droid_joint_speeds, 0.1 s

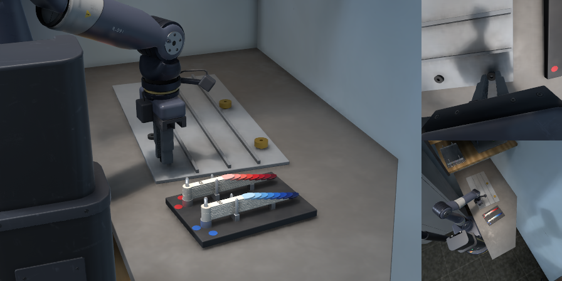R joints 63 3 113 0 64 19, 187 -246 813, 0 0 -100, -99 -14 0, 19. Torso joints 293. Base. Camera -954 25 1402, 86 -27 -43, -31 -95 -1

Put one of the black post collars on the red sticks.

[0.15, -0.22, -0.17, 0.00, 0.39, -0.15, 1.00, 0.000, 0.000, 0.000, 0.00]
